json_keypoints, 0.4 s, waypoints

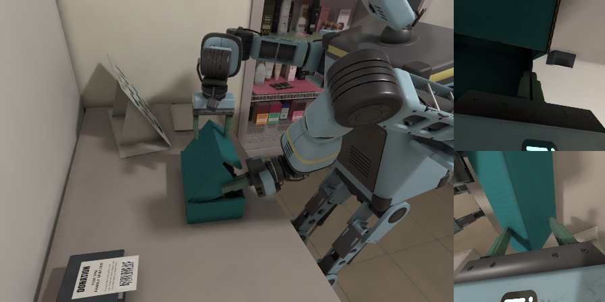R 504 -91 1055, 1 -1 -100, 100 -8 2, 80. L 501 65 982, 93 -10 -35, 12 99 2, 2. Base. Camera 684 559 1459, -28 -78 -56, -95 29 7
{"right": {"points": [501.9, -90.1, 1175.3, 454.1, -87.2, 1054.5, 553.3, -95.6, 1056.1]}, "left": {"points": [388.8, 76.9, 1023.6, 502.0, 75.6, 982.4, 499.4, 53.6, 981.9]}, "base": [0.0, 0.0, 0.000]}

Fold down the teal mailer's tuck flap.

{"right": {"points": [516.3, -91.7, 1153.5, 484.8, -90.4, 1033.3, 549.0, -95.9, 1033.7]}, "left": {"points": [389.9, 76.8, 1024.8, 502.2, 74.3, 981.6, 499.8, 54.1, 981.2]}, "base": [-0.1, 0.0, 0.000]}
